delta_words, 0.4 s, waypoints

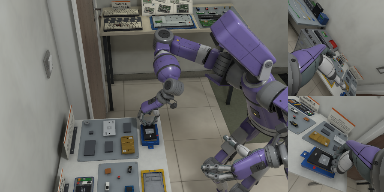R 17 978 1017, 0 100 0, -100 0 2, 26, tips 15 26 124, 24 67 125, 6 68 125, -10 40 66. L 207 686 581, -65 31 69, 62 -31 72, 96, tips 15 12 123, 21 -106 124, 4 -106 125, -13 -107 122. Base. Camera 1029, 0 63 78, 100 1 0

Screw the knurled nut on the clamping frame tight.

R left 1 ccw 38 close 1t500500500m500500500r500500500 L down 1 tipaway 0 B500500500
